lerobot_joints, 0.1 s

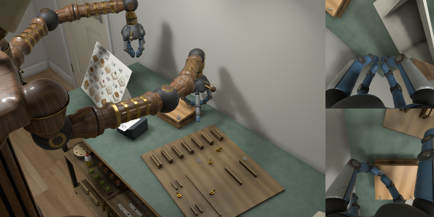R joints 9 79 -84 44 78 -86 -105, 891 -74 67, 0 0 -100, -75 66 0, 14, tips 0 -16 163, 142 0 162, 0 17 163, -136 0 166. L joints 42 95 -89 73 94 -92 35, 821 337 238, 0 0 -100, -100 -8 0, 16, tips 0 18 179, 18 0 179, 0 -18 178, -18 0 179. Torso joints 292. Base. Camera -179 -1156 1193, 49 63 -60, 76 -64 -5
{"right_j1.pos": 9.4, "right_j2.pos": 79.1, "right_j3.pos": -83.7, "right_j4.pos": 43.6, "right_j5.pos": 77.8, "right_j6.pos": -86.1, "right_j7.pos": -104.8, "right_grip.pos": 7, "right_thumb_x.pos": 0.0, "right_thumb_y.pos": -16.0, "right_thumb_z.pos": 162.7, "right_index_x.pos": 141.5, "right_index_y.pos": -0.4, "right_index_z.pos": 161.6, "right_middle_x.pos": -0.3, "right_middle_y.pos": 17.1, "right_middle_z.pos": 163.0, "right_ring_x.pos": -135.7, "right_ring_y.pos": 0.1, "right_ring_z.pos": 166.2, "left_j1.pos": 42.4, "left_j2.pos": 94.6, "left_j3.pos": -88.9, "left_j4.pos": 72.8, "left_j5.pos": 94.0, "left_j6.pos": -92.1, "left_j7.pos": 35.4, "left_grip.pos": 8, "left_thumb_x.pos": 0.0, "left_thumb_y.pos": 17.8, "left_thumb_z.pos": 178.8, "left_index_x.pos": 17.7, "left_index_y.pos": 0.0, "left_index_z.pos": 178.8, "left_middle_x.pos": 0.3, "left_middle_y.pos": -17.8, "left_middle_z.pos": 178.3, "left_ring_x.pos": -17.6, "left_ring_y.pos": 0.4, "left_ring_z.pos": 179.4, "t1.pos": 291.9, "forward.pos": 0.0, "left.pos": 0.0, "turn_left.pos": 0.0}

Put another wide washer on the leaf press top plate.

{"right_j1.pos": 9.4, "right_j2.pos": 78.8, "right_j3.pos": -83.7, "right_j4.pos": 43.7, "right_j5.pos": 77.6, "right_j6.pos": -86.0, "right_j7.pos": -104.8, "right_grip.pos": 5, "right_thumb_x.pos": 0.0, "right_thumb_y.pos": -15.2, "right_thumb_z.pos": 161.6, "right_index_x.pos": 142.0, "right_index_y.pos": -0.3, "right_index_z.pos": 161.4, "right_middle_x.pos": -0.2, "right_middle_y.pos": 14.8, "right_middle_z.pos": 161.7, "right_ring_x.pos": -141.2, "right_ring_y.pos": 0.1, "right_ring_z.pos": 161.2, "left_j1.pos": 42.3, "left_j2.pos": 94.6, "left_j3.pos": -88.9, "left_j4.pos": 72.8, "left_j5.pos": 94.0, "left_j6.pos": -92.1, "left_j7.pos": 35.4, "left_grip.pos": 8, "left_thumb_x.pos": 0.0, "left_thumb_y.pos": 17.7, "left_thumb_z.pos": 179.2, "left_index_x.pos": 17.7, "left_index_y.pos": 0.0, "left_index_z.pos": 179.3, "left_middle_x.pos": 0.3, "left_middle_y.pos": -18.2, "left_middle_z.pos": 178.5, "left_ring_x.pos": -17.5, "left_ring_y.pos": 0.4, "left_ring_z.pos": 179.4, "t1.pos": 291.9, "forward.pos": 0.1, "left.pos": 0.1, "turn_left.pos": 0.0}
